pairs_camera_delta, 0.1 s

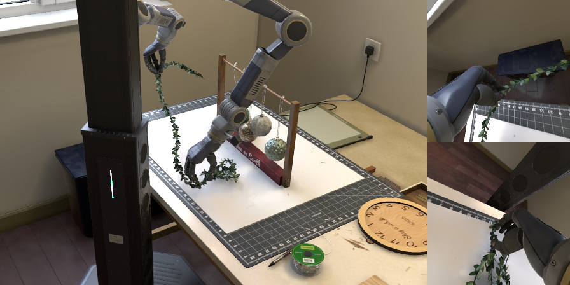R -34 113 1703, 5 85 53, -95 21 -25, 24, tips 16 28 124, 21 67 124, 4 65 125, -13 65 122, -27 67 110. L -220 -292 2186, 13 89 43, 88 10 -46, 0, tips 15 -41 124, 22 -52 126, 6 -52 126, -12 -47 122, -28 -49 109. Camera 1088, 3 -86 -51

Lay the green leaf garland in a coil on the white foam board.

R: position x=+1 y=-14 z=-8 rotation rx=+0.0 ry=+9.4 rz=+6.2 grip=-4 thumb thumb_x=-1 thumb_y=+8 thumb_z=-1 index index_x=+0 index_y=-1 index_z=+0 middle middle_x=+0 middle_y=-2 middle_z=+0 ring ring_x=+0 ring_y=-3 ring_z=+0 little little_x=+0 little_y=-3 little_z=+0 | L: position x=+0 y=+0 z=+0 thumb thumb_x=+5 thumb_y=-39 thumb_z=-24 index index_x=-3 index_y=+24 index_z=-12 middle middle_x=-1 middle_y=+12 middle_z=-7 ring ring_x=+0 ring_y=+0 ring_z=+0
